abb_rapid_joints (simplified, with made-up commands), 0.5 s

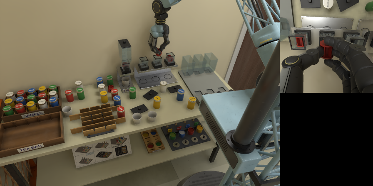R joints -6 48 19 87 -19 48 -64, 780 241 252, 1 -1 -100, -11 99 -1, 16, tips 0 -17 175, 30 3 176, 0 22 179, -30 5 176. Torso joints 609. Base. Camera -402 600 962, 73 -15 -66, -19 -98 1
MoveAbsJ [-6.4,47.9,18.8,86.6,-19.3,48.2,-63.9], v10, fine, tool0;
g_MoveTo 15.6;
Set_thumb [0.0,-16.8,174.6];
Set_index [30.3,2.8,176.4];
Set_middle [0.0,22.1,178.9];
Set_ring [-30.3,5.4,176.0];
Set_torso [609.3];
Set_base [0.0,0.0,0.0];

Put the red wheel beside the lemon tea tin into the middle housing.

MoveAbsJ [-6.5,49.2,18.6,86.1,-19.7,47.6,-64.3], v30, fine, tool0;
g_MoveTo 0.6;
Set_thumb [0.0,-12.7,173.5];
Set_index [30.3,2.7,176.4];
Set_middle [0.0,13.0,175.6];
Set_ring [-30.3,5.3,176.0];
Set_base [0.1,0.0,0.0];
